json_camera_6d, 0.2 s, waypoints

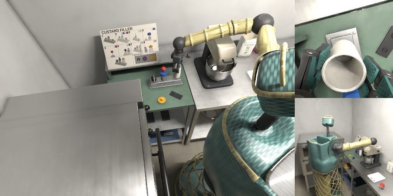R 228 -233 1407, 7 56 83, -40 77 -49, 57. Base. Camera 1213, -8 -56 -83
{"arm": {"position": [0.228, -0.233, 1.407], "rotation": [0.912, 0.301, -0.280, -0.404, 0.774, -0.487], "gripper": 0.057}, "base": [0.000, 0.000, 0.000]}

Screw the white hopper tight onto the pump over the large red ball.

{"arm": {"position": [0.228, -0.231, 1.411], "rotation": [0.912, 0.301, -0.280, -0.405, 0.774, -0.486], "gripper": 0.051}, "base": [0.000, 0.000, 0.000]}
